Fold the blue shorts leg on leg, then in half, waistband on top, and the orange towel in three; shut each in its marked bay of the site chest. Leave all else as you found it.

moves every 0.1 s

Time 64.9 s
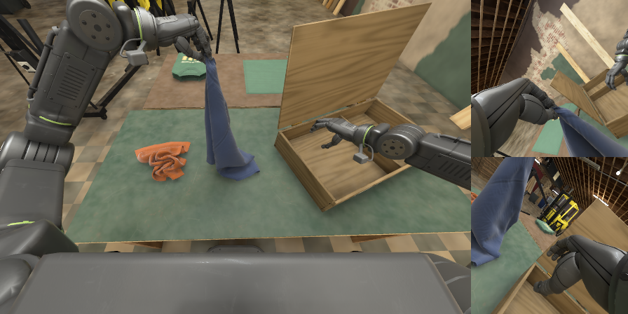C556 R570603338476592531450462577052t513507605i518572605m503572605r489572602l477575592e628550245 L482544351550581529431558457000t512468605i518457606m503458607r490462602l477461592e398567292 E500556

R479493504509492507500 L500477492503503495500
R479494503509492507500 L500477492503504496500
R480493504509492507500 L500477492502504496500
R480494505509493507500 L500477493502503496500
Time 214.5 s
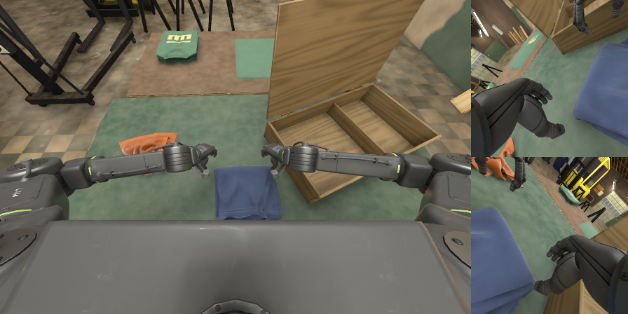C562 R532640318500600499455501589051t513507604i517571605m503571605r489571603l477574592e613576275 L474640318500600499455499411052t512493604i518429605m503428605r489428602l476426592e391584276 E500562

R495508500497505499500t500489500i500511500m500511500r500511500l500509497 L513508499497495501500t500510500i500490500m500490500r500489500l500492497
R495511500496507498500t500492500m500508500 L516511498496493502500l500494498
R494514500496508498500 L517514498495492502500
R494515500495508498500 L517515498495491502500
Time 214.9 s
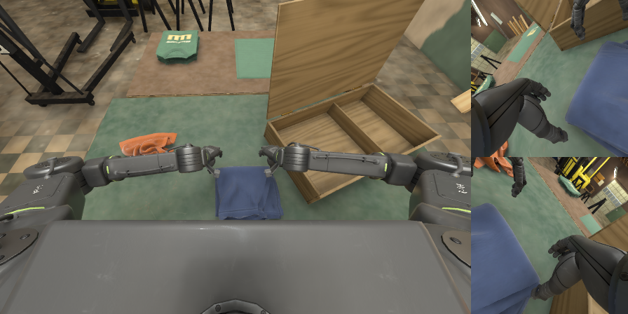C562 R530645318502600494463506593070t512498604i517581605m503581605r489581603l477581589e609579278 L479645317498600494463494407070t512502604i518420605m503420605r489419602l476418589e397589279 E500562

R494516500495508498500 L515516498495492502500
R495517500495508498500 L514517498496492502500
R495518500496508498500 L512518498496493502500
R496518499497506498500 L510518498497494501500
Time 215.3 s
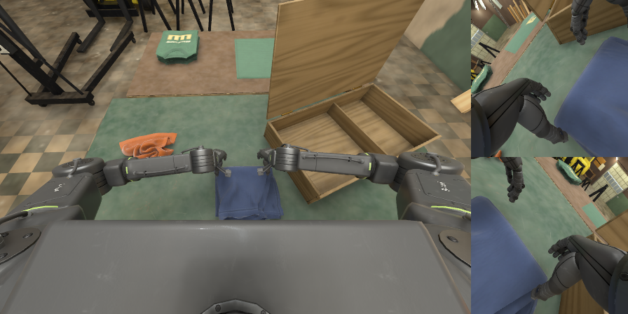C562 R528651318503599488472512595070t512498604i517581605m503581605r489581603l477581589e605584280 L484651317496599488472488405070t512502604i518420605m503420605r489419602l476419589e405594282 E500562

R496519499498504499500 L509519498498496501500
R497520498 L508520498
R497521498 L506521498
R498522497 L504522497e507506499
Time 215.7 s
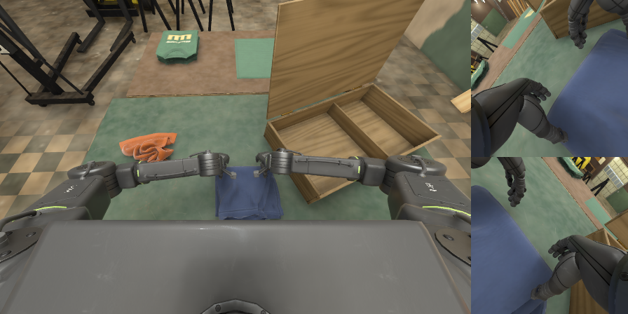C562 R527658318504599487474514596070t512498604i517581605m503581605r489581603l477581589e601588280 L487658316496599487475486404070t512502604i518420605m503419605r489418602l476419589e409598282 E500562

R499522497 L502522497
R499521496 L501521497
R499517496e495505500 L500517497
R500513497 L500513496
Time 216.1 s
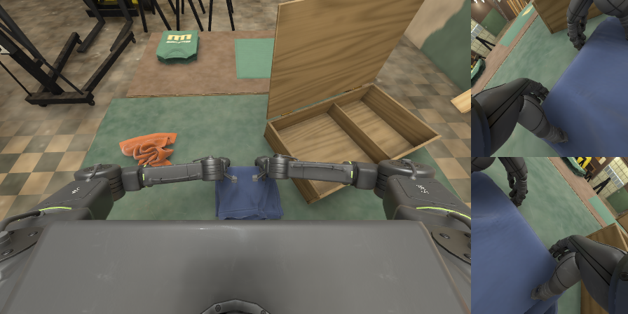C562 R527665317504599487474514596070t512498604i517581605m503581605r489581603l477581589e600591279 L487665316496599487475486404070t512502604i518420605m503419605r489418602l476419589e411600281 E500562

R500508498 L499508497
hold
R500501498
hold
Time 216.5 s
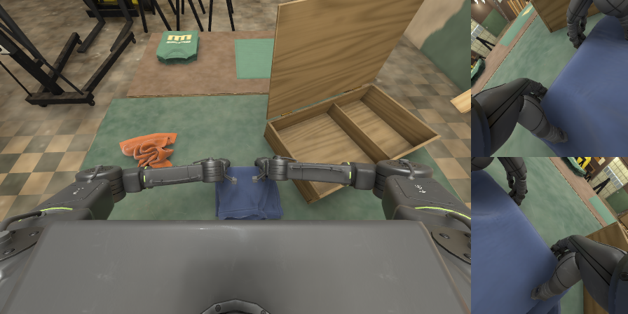C562 R527667317504599487474513596070t512498604i517581605m503581605r489581603l477581589e599592280 L487667316496599487475487404070t512502604i518420605m503419605r489418602l476419589e411601280 E500562

hold
Rt500505500i500495500m500495501r500497500l500496502 Lt500495500i500505500m500505500r500506500l501504502
Rm500494501r500496500 Li500506500m500506500
Rt500505500i500495500l500496502 Lt500495500i500506500r500506500
Rt500505500i500495500m500495500r500496500l500496501 Lt500495500i500506500m500505500r500506500l500503501
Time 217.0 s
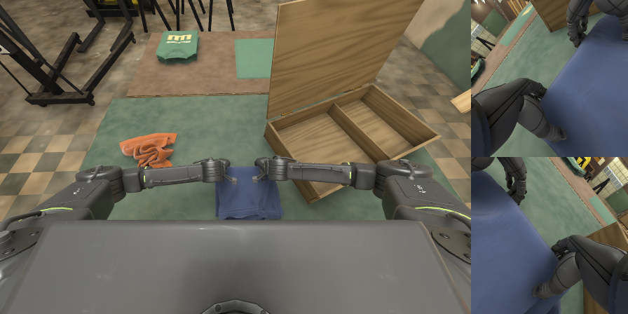C562 R527667317504599488474513596063t513502604i517576605m503578605r489578603l477578591e599592280 L487667315496599487475487404062t513499604i518424605m503424605r489424602l477422591e411601280 E500562

Rt500505500i500495500m500495500r500496500l500495501 Lt500494500i500506500m500505500r500506500l500505501
Rt500505500i500495500m500495500r500496500l500495500 Li500506500m500505500r500505500l500507501
Rt500505500i500495500m500495500r500496500l500498499 Lt500494500i500506500m500505500r500505500l500506500
Rt500505500i500495500m500495500r500496500 Lt500494500i500506500m500505500r500505500l500505500
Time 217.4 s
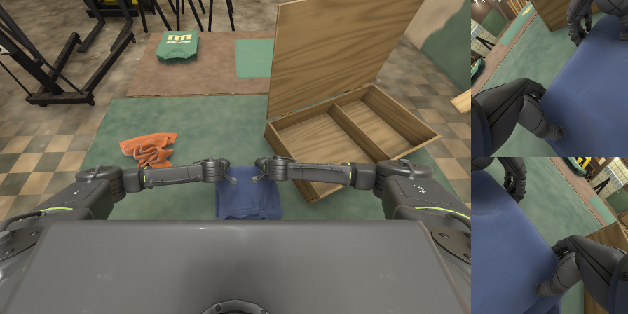C562 R527667317504599487474513596054t512505604i517571605m503573605r489573603l478570593e599592280 L487667315496599487475486404053t513495604i518431605m503430605r489431602l477430592e411601280 E500562

Rt500505500i500495500m500495500r500495500 Lt500494500i500505500m500505500r500505500l500504500
Rt500505500i500495500m500495500r500495500l499498499 Lt500494500i500505500m500504500r500505500l500505500
Rt500505500i500495500m500495500r500495500l500495500 Lt500494500i500505500m500504500r500505500l500505500
Rt500505500i500495500m500495500r500495500l500494500 Lt500494500m500504500r500505500l500504500
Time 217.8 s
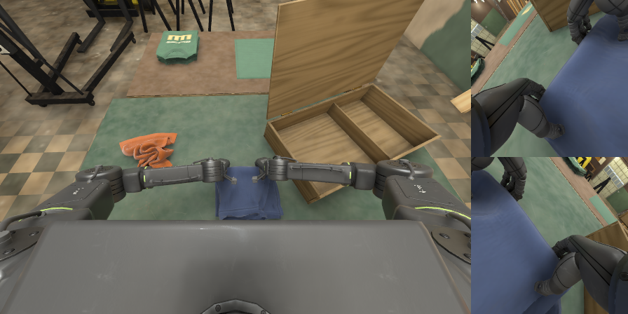C562 R527667317504599487474514596045t512508604i517566605m503567605r489567603l477568591e599592280 L487667315496599487475486404044t513492604i518437605m503435605r489437602l477436592e411601280 E500562

Rt500505500i500495500m500495500r500495500l500494500 Lt500494500i500504500m500504500r500504500l500505500
Rt500505500i500495500m500495500r500494500l500494500 Lt500494500i500504500m500504500r500504500l500505500
Rt500505500i500495500m500495500r500494500l500495500 Lt500494500i500504500m500504500r500504500l500505500
Rt500505500i500495500m500495500r500494500l500495500 Lt500494500i500504500m500504500r500504500l500505500
